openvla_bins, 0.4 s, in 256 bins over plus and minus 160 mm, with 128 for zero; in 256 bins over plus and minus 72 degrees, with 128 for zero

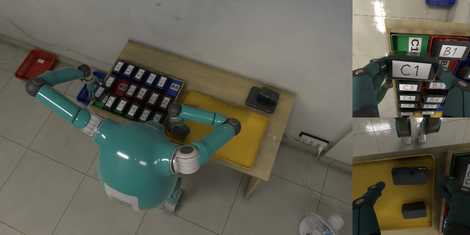R 12 61 1804, 7 42 90, -89 -39 25, 111, tips 0 -65 145, 12 63 147, -12 63 146. L -468 -151 1903, 15 44 89, 41 -84 35, 94, tips 0 58 146, 12 -53 147, -12 -54 147. Base. Camera 1753, -6 -42 -90

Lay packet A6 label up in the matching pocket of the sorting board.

127 128 128 128 128 128 225 128 128 128 128 128 128 128 128 128 117 128 132 128 122 129 161 128 128 128 128 128 128 128 128 128 128 128 128
